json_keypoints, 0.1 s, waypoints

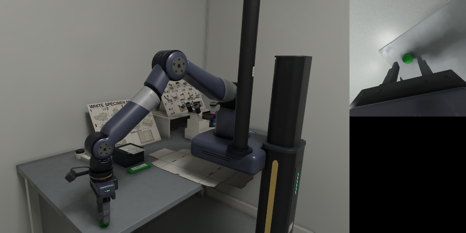R 166 584 800, 1 0 -100, 96 -27 1, 51. Base. Camera -438 935 1265, 65 -73 -22, -74 -67 2
{"arm": {"points": [165.3, 584.7, 919.8, 131.9, 593.8, 799.6, 199.9, 574.6, 800.1]}, "base": [0.0, 0.0, 0.000]}

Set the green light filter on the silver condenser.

{"arm": {"points": [165.5, 584.1, 896.5, 132.2, 594.0, 776.3, 200.1, 574.8, 776.6]}}
